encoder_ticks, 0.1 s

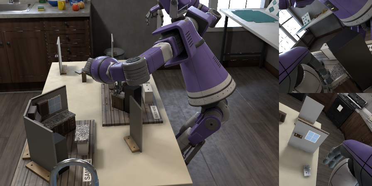R joints 138 108 -83 122 96 -82 5, 346 -426 287, 0 0 -100, 99 17 0, 73, tips 15 3 125, 24 91 126, 7 91 125, -10 40 66. L joints 91 87 -82 116 131 -72 -94, 307 260 105, -3 -18 -98, 33 92 -18, 0, tips 15 -39 124, 24 -53 125, 6 -53 125, -10 -38 58. Torso joints 438. Base. Camera -326 1585 831, 32 -84 -44, -93 -36 1
3623,3278,1109,3433,3145,1115,2108,73,15,3,125,24,91,126,7,91,125,-10,40,66,3088,3035,1119,3369,3541,1226,978,0,15,-39,124,24,-53,125,6,-53,125,-10,-38,58,438,0,0,2048

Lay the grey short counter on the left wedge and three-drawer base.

3620,3273,1105,3430,3143,1122,2107,86,15,-4,124,23,97,125,6,97,125,-10,41,66,3090,3036,1122,3370,3543,1223,981,1,15,-37,124,24,-55,125,6,-54,125,-10,-40,57,438,0,0,2048
